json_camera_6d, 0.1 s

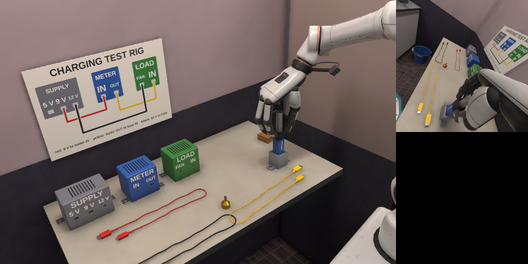R 258 -8 1119, 9 88 47, -97 19 -17, 29, tips 20 40 176, 34 90 177, 9 91 177, -14 61 80, -31 59 72. Camera 689, -8 -87 -48
{"arm": {"position": [0.258, -0.008, 1.119], "rotation": [0.237, 0.436, -0.868, -0.967, 0.192, -0.167], "gripper": 0.029, "thumb": [0.020, 0.040, 0.176], "index": [0.034, 0.090, 0.177], "middle": [0.009, 0.091, 0.177], "ring": [-0.014, 0.061, 0.080], "little": [-0.031, 0.059, 0.072]}}

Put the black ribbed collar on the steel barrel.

{"arm": {"position": [0.258, -0.007, 1.118], "rotation": [-0.107, 0.487, -0.867, -0.990, 0.024, 0.136], "gripper": 0.014, "thumb": [0.023, 0.060, 0.172], "index": [0.032, 0.081, 0.175], "middle": [0.009, 0.084, 0.174], "ring": [-0.014, 0.061, 0.079], "little": [-0.030, 0.059, 0.072]}}
